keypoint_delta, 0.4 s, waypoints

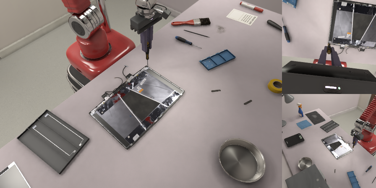R -11 584 663, -3 100 2, -71 -1 -70, 17. Camera 720, -5 82 58, 100 6 0

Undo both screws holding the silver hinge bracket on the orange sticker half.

R499493500495500495507500508
